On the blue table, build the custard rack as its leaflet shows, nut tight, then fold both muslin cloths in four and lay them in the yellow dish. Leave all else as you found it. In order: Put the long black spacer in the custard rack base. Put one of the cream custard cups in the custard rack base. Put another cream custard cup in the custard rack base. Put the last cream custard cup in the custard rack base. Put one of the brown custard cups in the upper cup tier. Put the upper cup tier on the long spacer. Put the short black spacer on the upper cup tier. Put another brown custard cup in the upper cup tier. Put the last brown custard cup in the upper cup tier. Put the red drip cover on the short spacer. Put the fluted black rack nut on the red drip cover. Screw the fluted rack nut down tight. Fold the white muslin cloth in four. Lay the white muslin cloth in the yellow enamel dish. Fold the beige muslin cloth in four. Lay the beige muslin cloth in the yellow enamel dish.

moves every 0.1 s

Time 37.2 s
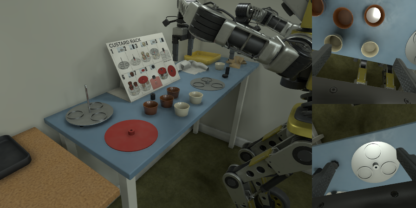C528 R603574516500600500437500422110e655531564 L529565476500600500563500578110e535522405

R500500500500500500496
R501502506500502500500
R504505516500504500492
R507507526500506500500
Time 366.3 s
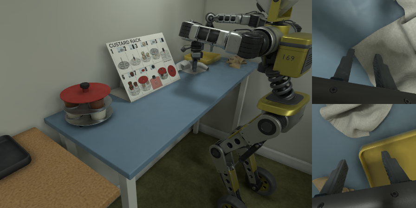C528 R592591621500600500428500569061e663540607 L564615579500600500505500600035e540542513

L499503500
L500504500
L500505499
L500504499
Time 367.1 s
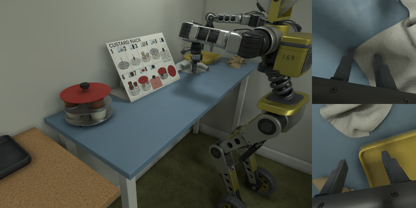C528 R592591621500600500428500569061e663539607 L564618579500600500505500600035e540543514

L500504500
L500503500
L500500500
hold
L500500500500500500497
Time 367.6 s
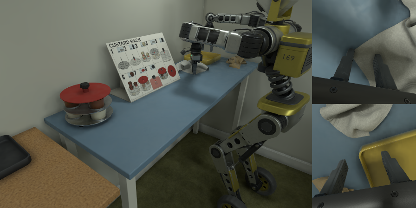C528 R592592621500600500428500569061e663540607 L564619579500600500505500600035e540544514

L500500500500500500496
hold
hold
L500500500500500500503
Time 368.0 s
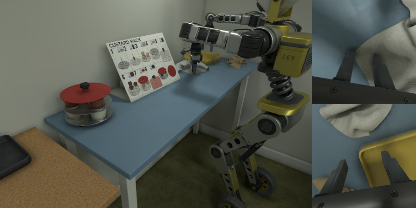C528 R592592621500600500428500569061e663540607 L564619579500600500505500600033e540544514

L500501500
L500502500
L500503500
L500504500
L500504500500500500497
hold
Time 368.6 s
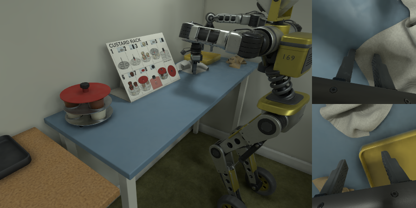C528 R592591621500600500428500569061e663539607 L564619579500600500505500600031e540544514

hold
hold
L500503499
hold
hold
L500504500
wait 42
L500504499500500500496
hold
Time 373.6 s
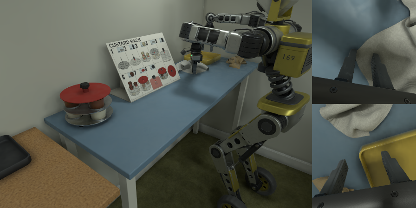C528 R592591621500600500428500569061e663540607 L564619579500600500505500600027e540544513

hold
hold
L500505500
hold
hold
L500504500
hold
hold
hold
hold
L500505500
hold
hold
L500504500
hold
hold
hold
hold
L500505500
hold
hold
L500504500
hold
hold
hold
hold
hold
L500505500
hold
hold
L500504500
hold
hold
hold
hold
hold
L500505500
hold
hold
L500504500
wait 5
L500505500
hold
hold
L500504500500500500496
hold
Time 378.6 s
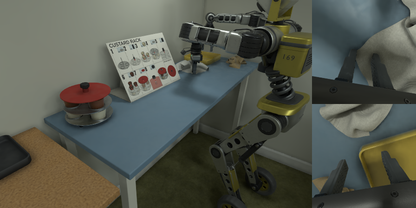C528 R592591621500600500428500569061e663540607 L564619579500600500505500600023e540544514

hold
hold
L500505499500500500496
hold
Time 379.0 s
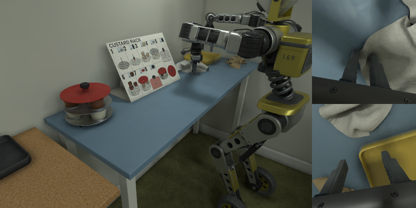C528 R592591621500600500428500569061e663540607 L564619579499600501505500600019e540544513

L500504499
hold
L500504500500500500497
hold
L500504500500500500497
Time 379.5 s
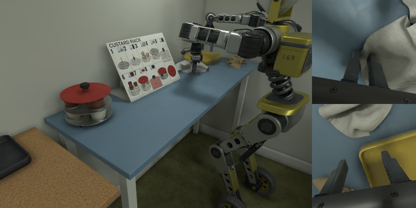C528 R592591621500600500428500569061e663540607 L564619579499600501505499600013e540544513

hold
hold
hold
L500504499500500500497
L500504499500500500508
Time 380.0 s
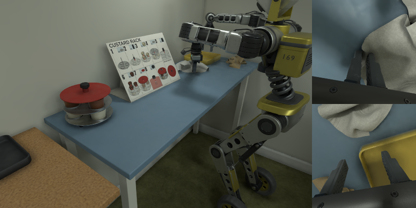C528 R592591621500600500428500569061e663540607 L564619579499600501505499600011e540544513

hold
hold
L500504500499500500497
hold
L500504499500500500503
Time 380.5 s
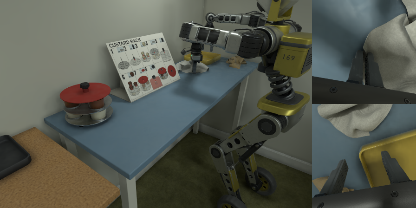C528 R592591621500600500428500569061e663540607 L564619579499600500505500600006e540544514

hold
L499504499499500500497
hold
hold
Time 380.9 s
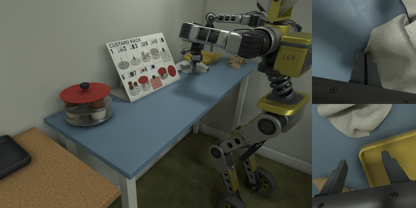C528 R592591621500600500428500569061e663540607 L564619579499600500505500600002e540544514

L500505500500500500505
L500505500500500500495
L500504499
hold
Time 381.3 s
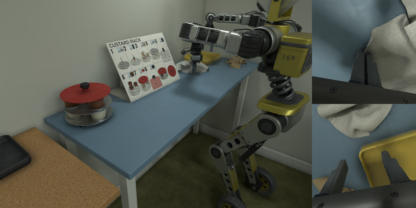C528 R592591621500600500428500569061e663540607 L564619579499600500505500600002e540544514

hold
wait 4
R499504499500502500496 L499500499
R498508498500504500490 L499495498
R498511497500505500500 L499488497
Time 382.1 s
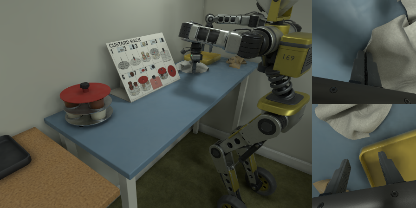C528 R592593620500600500430500571051e663540607 L564618578499600500505500600002e540543513

R498512496500507500494 L498484496
R498513496500507500500 L497486492500502499500
R498514496500507500494 L495489488500504499500
R498514496500507500500 L495491486499505500500
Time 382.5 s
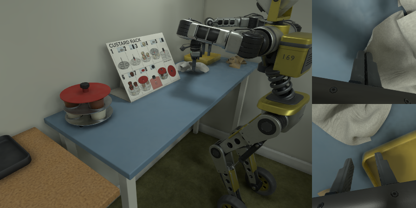C528 R591600618500600500439500579039e662543607 L562612574500600500509500600002e537540509

R497513496500507500495 L496491486499504500500
R498512496500507500500 L496492487500504500500
R499510497500506500500 L496494488500504500500
R499508498500504500500 L497496491
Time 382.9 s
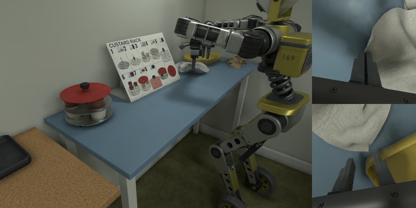C528 R590604617500600500447500585034e661545607 L560608568500600500514500599002e533537504

R499506498500503500500 L498497495499501500500
R499503499 L499498497
L500499499500501500500
L500500500
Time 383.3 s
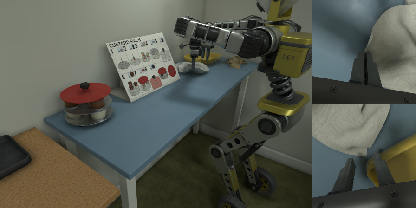C528 R590606617500600500448500586034e661546607 L560608567500600499515501599002e533537503

hold
hold
R501499498500502500500 L500501496
R501497495500505500500 L500501492
R501496492500507500500 L499501489
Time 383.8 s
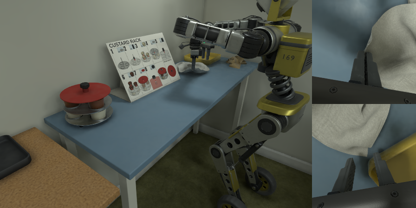C528 R590605616500600500451500587034e661545607 L560608566500600500515501599002e532536501

R501496491499508500500 L499502487
R501496491499508500500 L499502486
R501496491500509500500 L499502486
R501496490500509500500 L499502486
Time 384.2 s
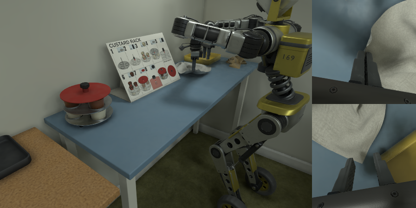C528 R590603612500600500463500593034e662544607 L559609560500600500516500599002e529536497

R501495490500509500500 L499501486
R501495491500509500500 L499501486
R500495491500508500500 L499502486
R500496490500508500500 L499502486500500499500
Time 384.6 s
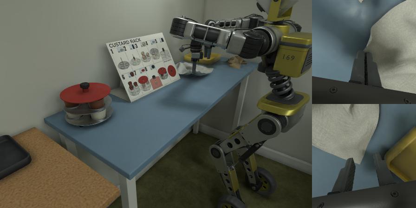C528 R590601607500600500476500597034e662543607 L559609554500600500516500599002e527536492

R501496490500509500500 L499501486
R501496490500509500500 L499501486
R501495491500508500500 L500502486
R501496492500507500500 L499502487
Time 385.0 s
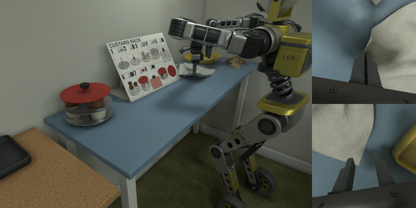C528 R591599603500600500489500599034e663542607 L558610547501600500515500599002e525536486

R501497493500507500500 L499501489e498497492
R501497494499505500500 L500501492e499495494
R500498496499503500500 L500501495e499498496
R500499498500502500500
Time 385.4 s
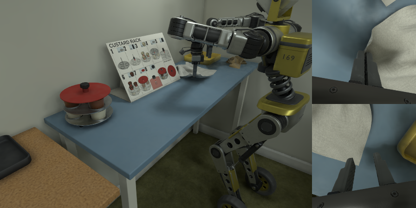C528 R591598601500600499497501600034e663542607 L558610544501600500515500599002e524535483

L500500499
hold
hold
hold
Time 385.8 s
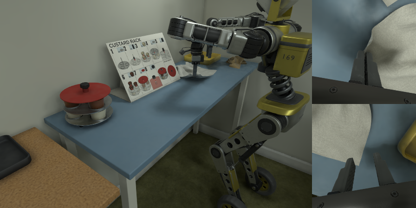C528 R591598600500600500498500600034e663541607 L558610543501600500515500599002e524535483

R501501500500496500500
R501502499500491500500
R502503498500486500500
R503504497500484500500
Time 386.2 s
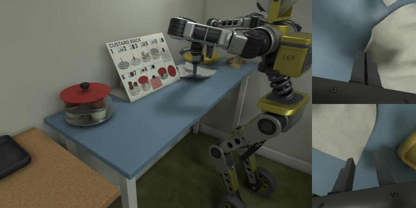C528 R592599600500600500482500598034e663542607 L558610543501600500515500599002e524535483

R504504497500483500500
R503504497500483500500
R503504497500483500500
R503504497500482500500
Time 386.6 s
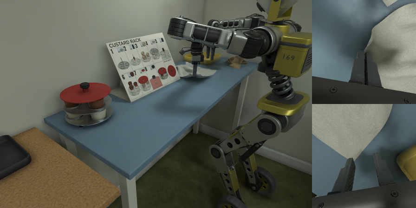C528 R593600598500600500457500590034e664543608 L558610543501600500515500599002e524535483

R503504497500482500500
R503504497500483500500e502498500
R503504497500483500500
R503503498500483500500
